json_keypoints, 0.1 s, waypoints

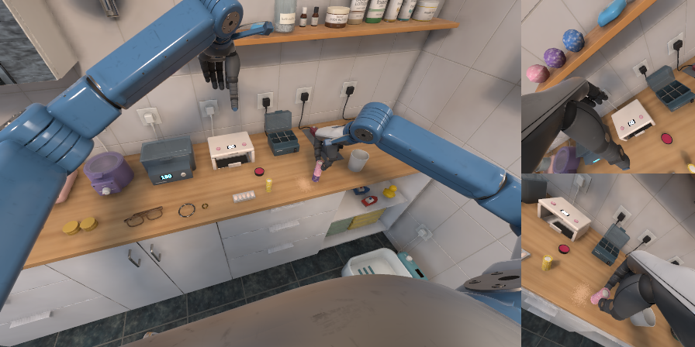R 635 -413 151, 1 -1 -100, 100 0 1, 9, tips 21 46 176, 22 88 178, 10 63 89, -14 60 80, -31 59 72. L 825 -118 374, 0 0 -100, -100 0 0, 136, tips 22 15 175, 30 -149 177, 6 -149 178, -18 -150 173, -40 -147 146. Camera 136 -26 692, 67 -20 -72, -28 -96 0
{"right": {"points": [634.6, -411.5, 270.9, 621.2, -412.5, 150.8, 649.7, -412.5, 151.1], "thumb": [21.4, 45.9, 176.5], "index": [21.7, 88.1, 178.2], "middle": [9.6, 63.4, 89.2], "ring": [-14.4, 60.3, 79.8], "little": [-31.2, 59.3, 72.3]}, "left": {"points": [825.5, -118.3, 493.7, 747.1, -118.2, 373.9, 903.4, -118.1, 373.5], "thumb": [21.5, 15.5, 175.3], "index": [29.9, -148.6, 176.9], "middle": [5.7, -149.1, 177.9], "ring": [-17.7, -149.9, 172.6], "little": [-39.8, -147.1, 145.8]}}

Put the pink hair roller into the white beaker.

{"right": {"points": [643.6, -456.5, 290.9, 633.5, -456.4, 171.0, 653.5, -456.5, 170.9], "thumb": [22.4, 58.4, 173.3], "index": [23.3, 76.1, 175.0], "middle": [9.5, 63.5, 89.1], "ring": [-14.3, 61.8, 79.1], "little": [-30.4, 58.6, 73.0]}, "left": {"points": [825.5, -118.8, 493.6, 747.2, -118.8, 373.7, 903.5, -118.7, 373.4]}}
